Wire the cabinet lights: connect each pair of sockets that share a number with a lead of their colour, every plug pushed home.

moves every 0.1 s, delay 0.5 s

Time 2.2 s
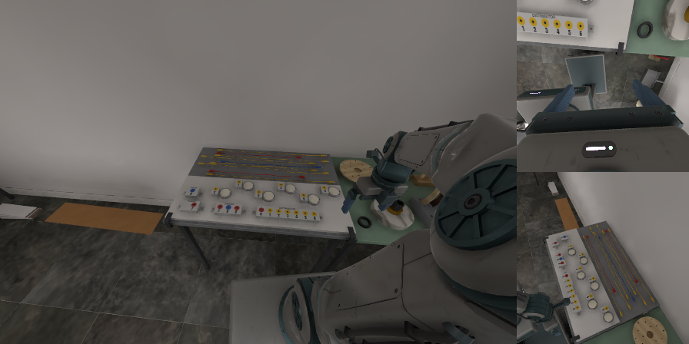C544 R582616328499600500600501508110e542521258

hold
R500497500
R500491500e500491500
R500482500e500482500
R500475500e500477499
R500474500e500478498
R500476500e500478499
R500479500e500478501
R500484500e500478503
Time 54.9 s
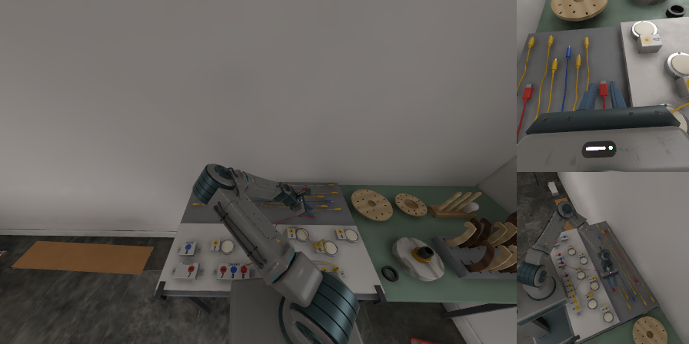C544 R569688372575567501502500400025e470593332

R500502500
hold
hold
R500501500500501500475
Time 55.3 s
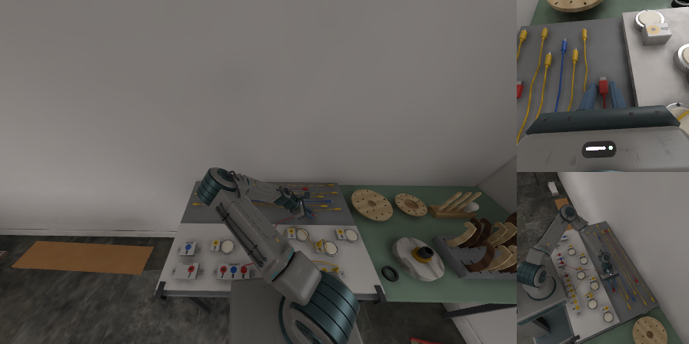C544 R569694372575567501502500400025e470597334

hold
hold
hold
R500498500
R500493500
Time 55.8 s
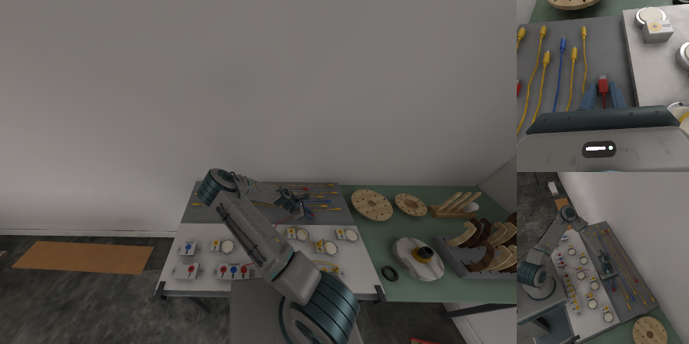C544 R569694372575567501502500400026e470597334

R500484499499499501500
R499475498498497503500
R497468496496495505500
R494463494493493507500
R492461492491491509500
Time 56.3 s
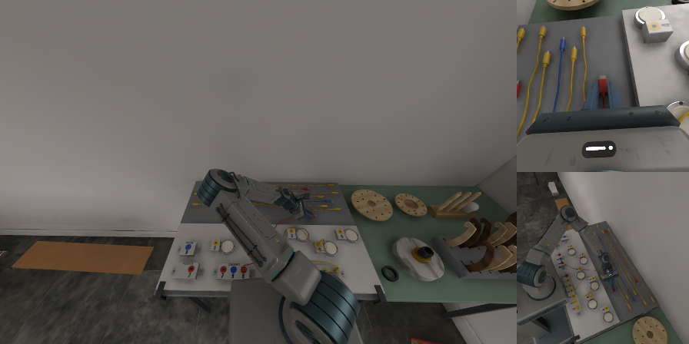C544 R569694372575566501501500400016e470596333

R491462491490490510500
R490467488489490511500
R487473486489489511500
R485478485489489511500
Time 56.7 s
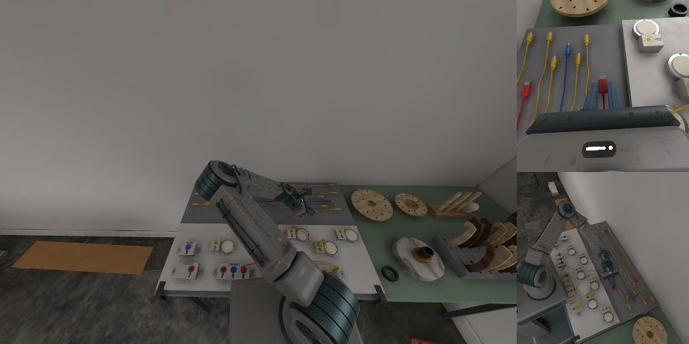C544 R568683371571570502506496400016e474579330

R484481484489489511500
R484483484489489511500
R484485483489489511500
R483489482489490511500
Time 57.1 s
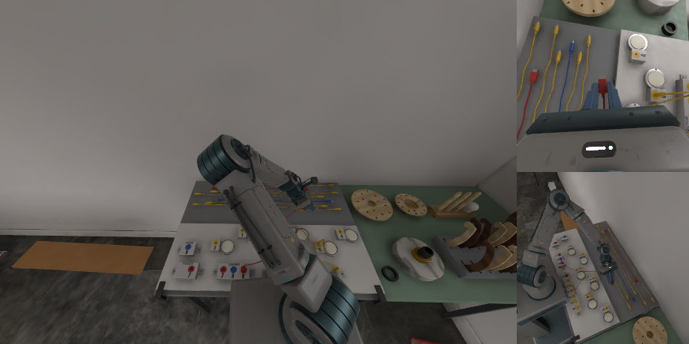C544 R564668366560580500522483404016e486555321

R483493482489489510500
R482496482489489510500
R481498481489489511500
R481499481489490512500
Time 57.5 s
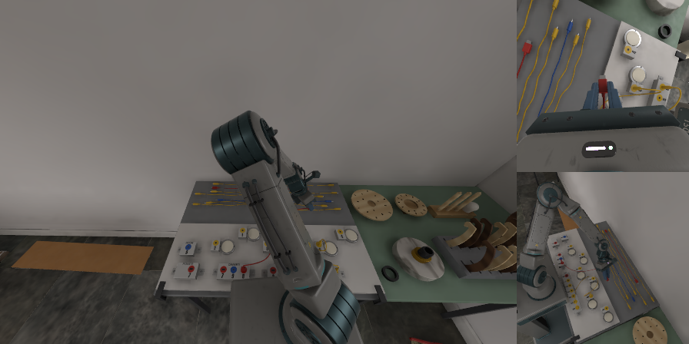C544 R557660360546588495541474413016e499541312

R482500481489490511500
R482501481489489511500
R481502480489489511500
R481502480489489511500
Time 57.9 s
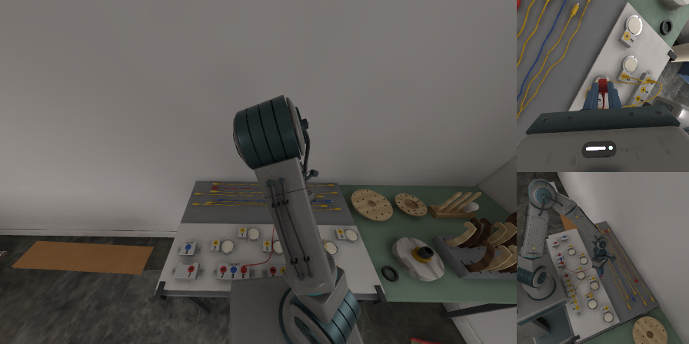C544 R549658352534593487558468425016e508534307

R481503481488489511500
R481503481488490511500
R481504481489490511500
R481505480489489511500
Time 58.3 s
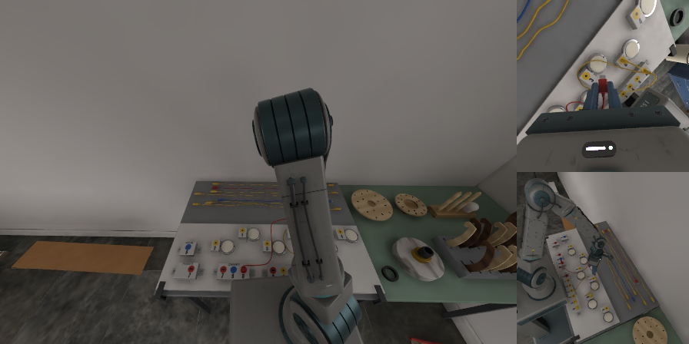C544 R541658344522595476574468441016e514532306

R481507479489489511500
R481510480489489511500
R481512480489489511500
R481514481489490511500
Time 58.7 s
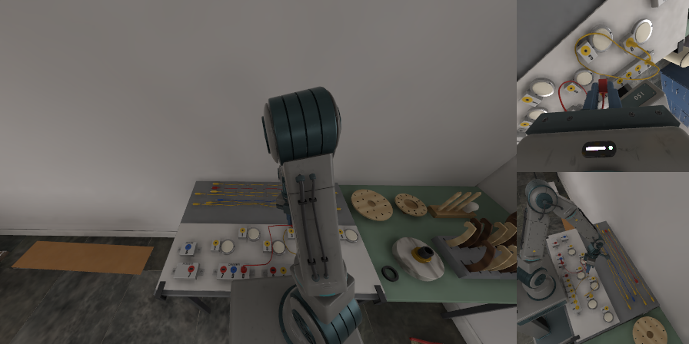C544 R533659335512592463587472458016e516532308

R482516481489490511500
R484518483490491510500
R485519485492492509500
R488518488494494507500
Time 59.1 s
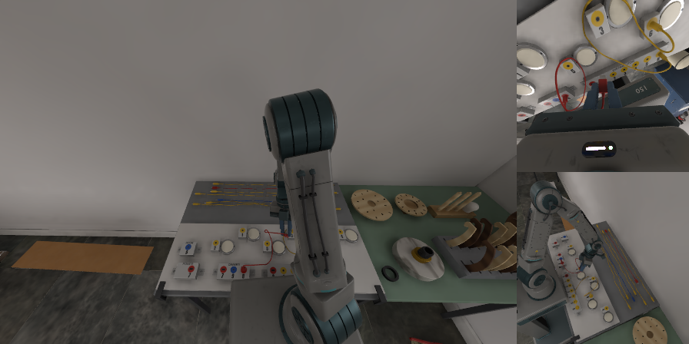C544 R525663327504586450596482477016e515536313

R492514492495495505500
R496509496
R499504498499499501500
R500501499
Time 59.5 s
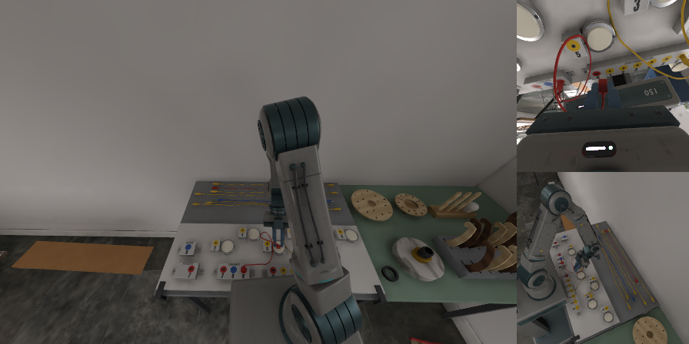C544 R518670319500578438600494493016e513543323

hold
hold
R500501495
R500502489
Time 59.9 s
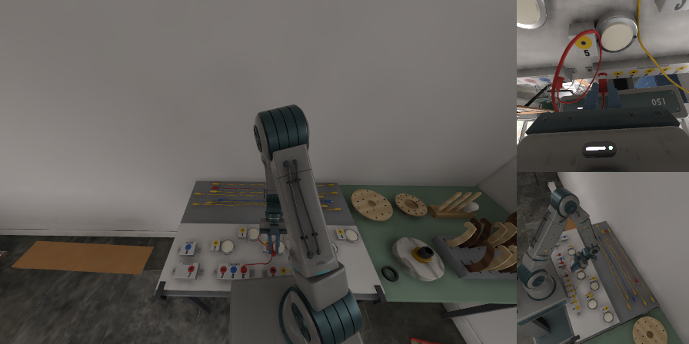C544 R515675316499574433600500499016e511547328

R500504482
R499506479
R499507481
R499508487
R500508493
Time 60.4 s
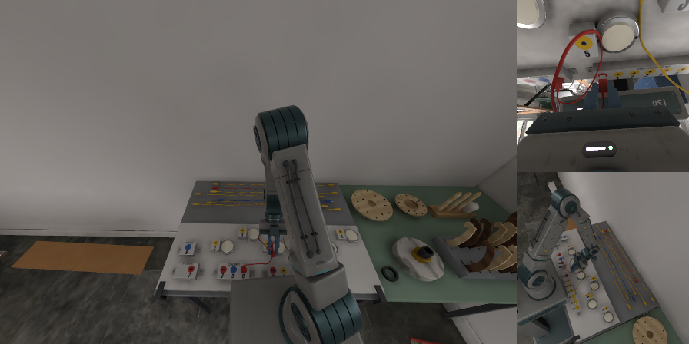C544 R515676314499574433600500499016e511547328

R500507497
R500507499
R500508500
R500509501
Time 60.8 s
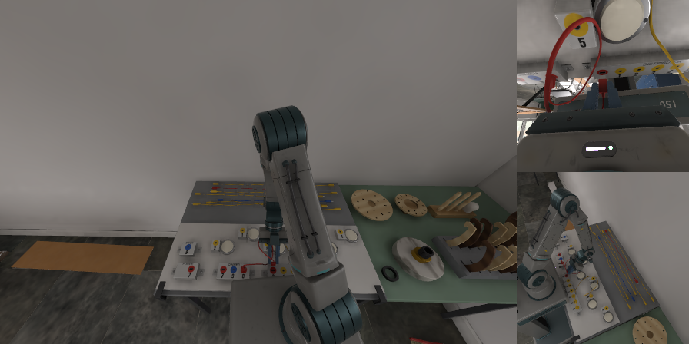C544 R515678307499574433600500499016e511548328

R500510501
R500510501
R500509501
hold
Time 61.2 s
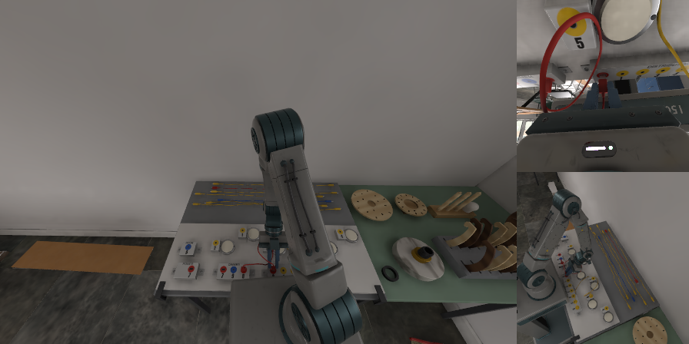C544 R515681305499574433600500499016e510550331

hold
R499504500
R499500500
R499499500
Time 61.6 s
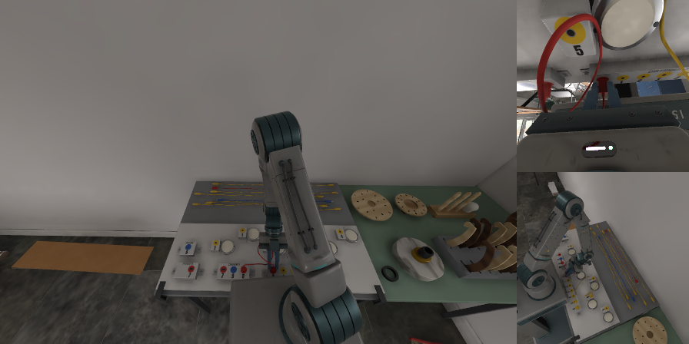C544 R515683306499573432600500499016e510553333

hold
hold
R500499501500500501508
hold
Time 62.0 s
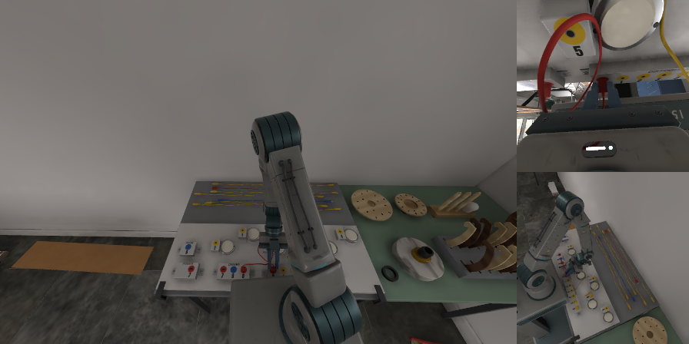C544 R515683306499573432600500499016e510552332

R499499501500500500510
R499499501500500500509
R500500501
hold
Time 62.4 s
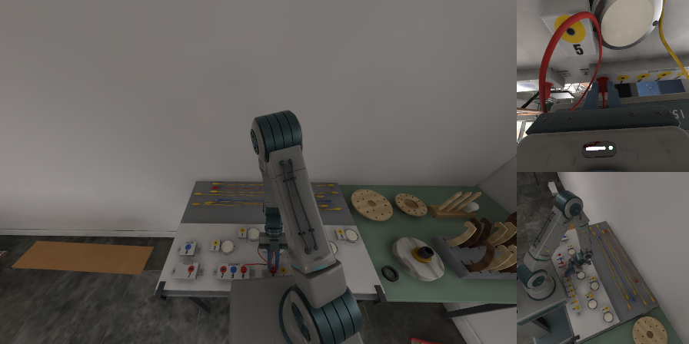C544 R515683305500574433600500499016e510551332

R501497503
R500492506
R499486512501499500497
R498480516502498501500
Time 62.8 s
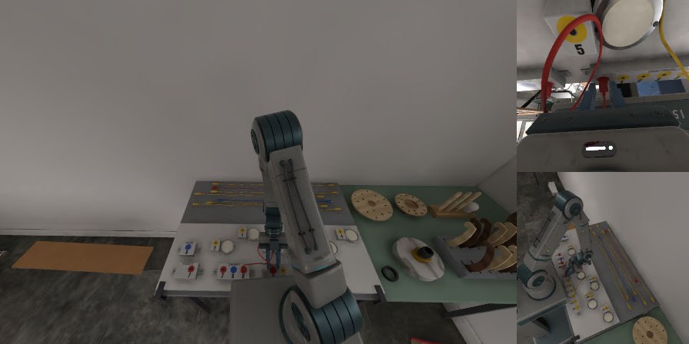C544 R515683306499574433600500499026e510551332

R496475517504496504497
R492472516506494506500
R487473515509491508500
R481476516511490510500
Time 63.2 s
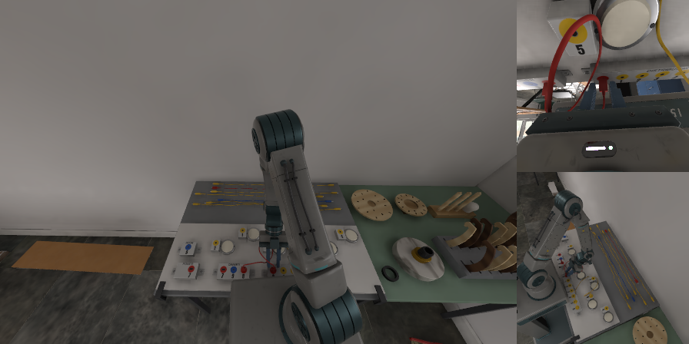C544 R515681308499574433600500499022e511549329

R476481518511489511500
R472486522511488512500
R468491525511488512500
R467493526512489511500
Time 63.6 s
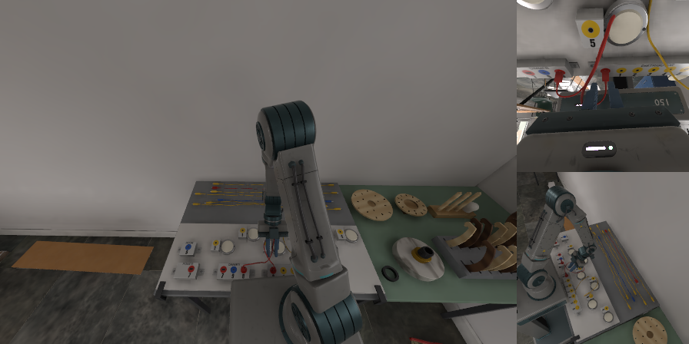C544 R512670315499579439600507506020e514539318

R466494526512489511500
R466494526512489512500
R466495527511489512500
R465496528512489511500
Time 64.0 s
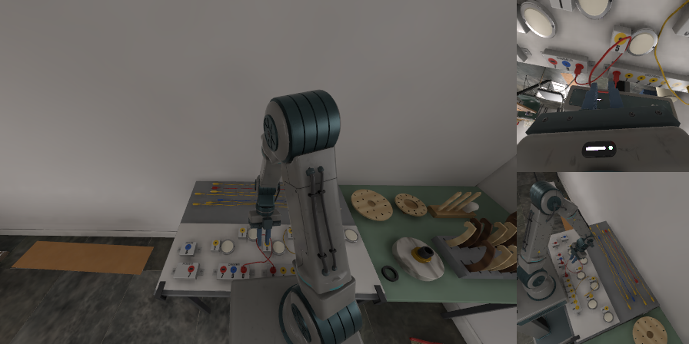C544 R501663323494587452595520525020e517533310

R464497528512489511500
R464498527512488512500
R465498527511488512500
R465498528511489512500
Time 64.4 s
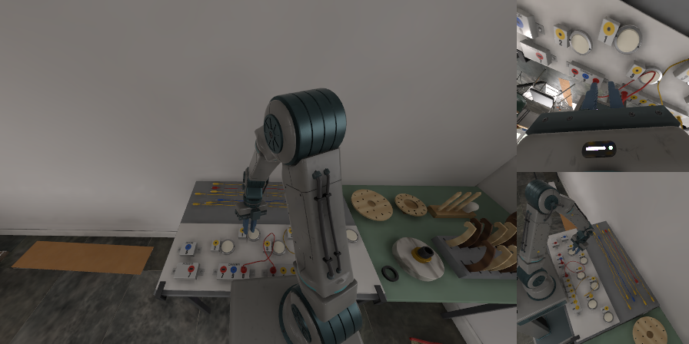C544 R487660334486593465585529544020e516533308

R464499528512489512500
R465500527512489512500
R465501527512489511500
R465501527512489511500
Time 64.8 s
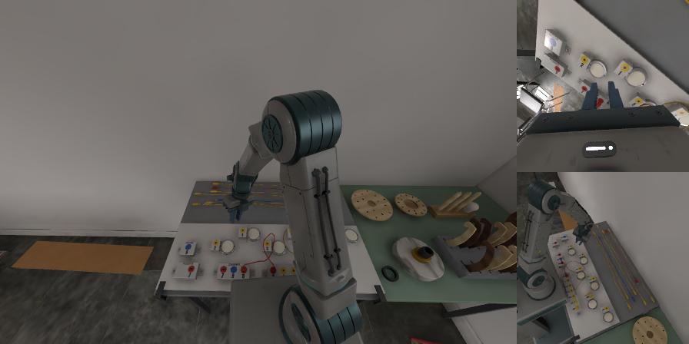C544 R472659346476594478571533562020e516535312

R465502527512489512500
R466503527512489512500
R466507528512489512500
R464512527512489512500
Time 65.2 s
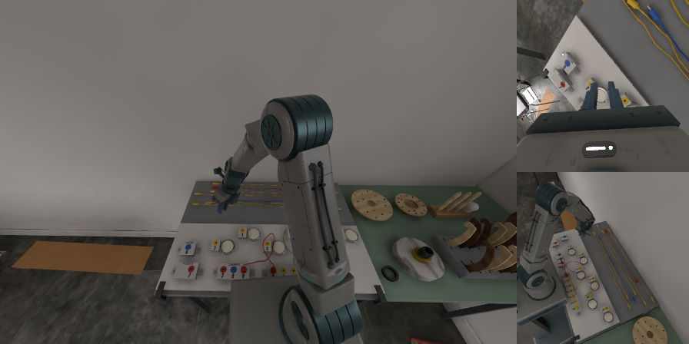C544 R457659357463592488554532578020e515539318

R465516528512489512500
R466518528511489512500
R468521526511489511500
R471525523510490510500
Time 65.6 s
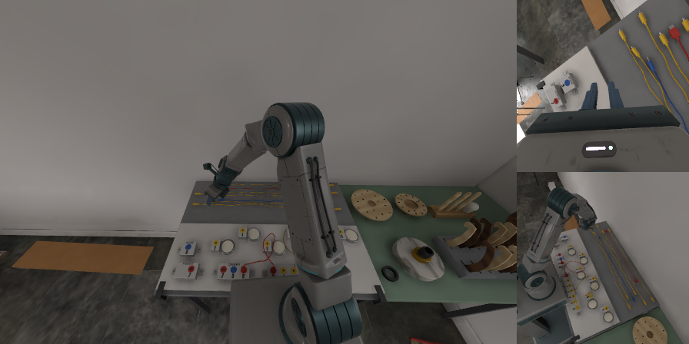C544 R442660368450586496535524590020e517547329

R475528520509492509500
R480529516508493508500
R485526512506495506500
R490520508504497504500
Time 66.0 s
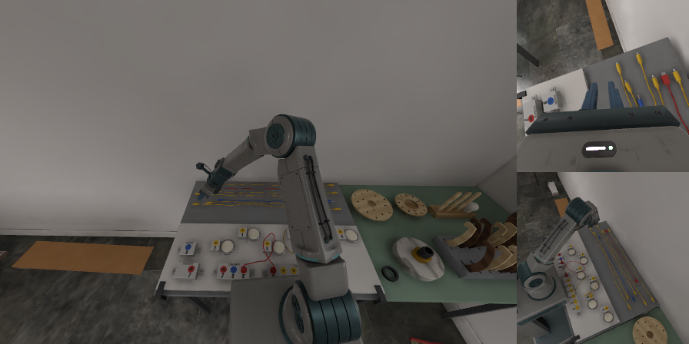C544 R428667380436577500517514598020e520564345

R495512505502498502500
R498505502501499501500
hold
hold
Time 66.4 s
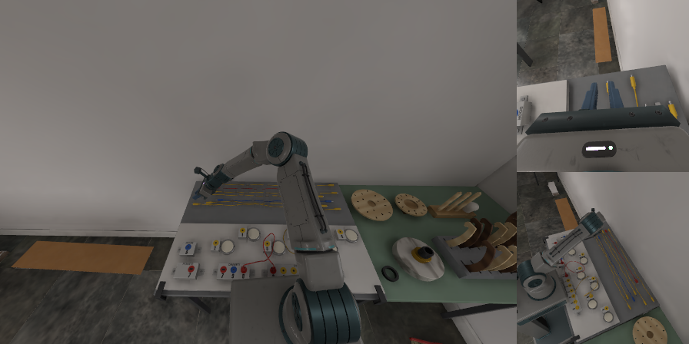C544 R418679387428569501504502600020e521583355

hold
R501504499
R501509499
R501516499
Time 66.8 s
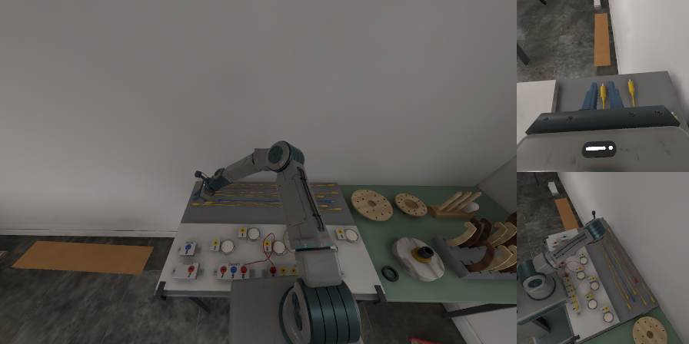C544 R416684389426567501501500600020e522588357

R500520499
R500520499
R501518499
R501513500
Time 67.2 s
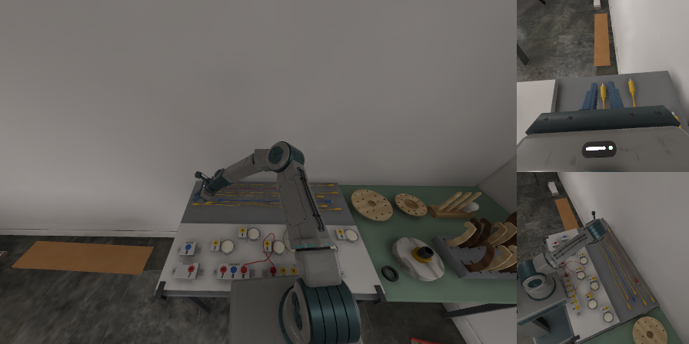C544 R416685389426567501501500600020e522590357

R500509500
R500506500
R500505500
hold
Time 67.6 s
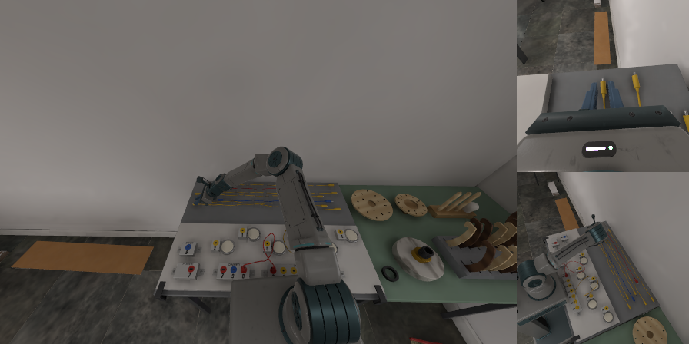C544 R416693388426567501501500600020e522596359

hold
hold
R500501500
R500502500
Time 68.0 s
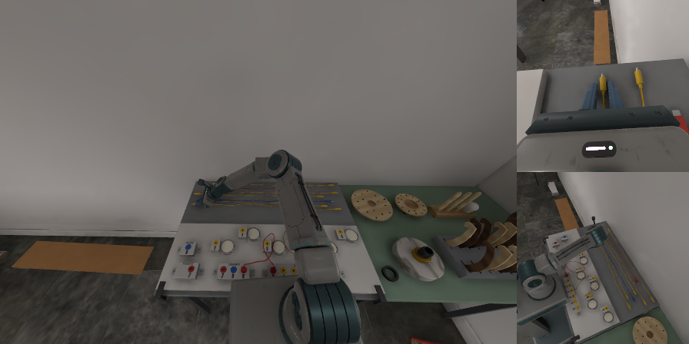C544 R416697388426567501501500600020e522599359

R500503500
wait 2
R497502500
R495501500
R494500500
hold
